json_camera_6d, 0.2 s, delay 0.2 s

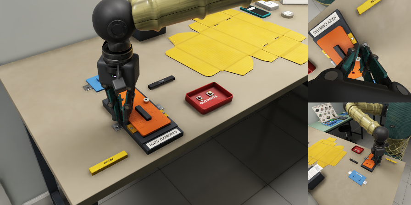R -77 17 737, 0 77 64, -98 -12 14, 14. Base. Camera 536, 1 -77 -64
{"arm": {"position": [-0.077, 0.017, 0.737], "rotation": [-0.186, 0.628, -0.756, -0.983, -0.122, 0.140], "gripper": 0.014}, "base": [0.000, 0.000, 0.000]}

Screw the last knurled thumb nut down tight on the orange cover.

{"arm": {"position": [-0.088, 0.012, 0.743], "rotation": [-0.849, 0.331, -0.411, -0.528, -0.550, 0.647], "gripper": 0.009}, "base": [0.000, 0.000, 0.000]}
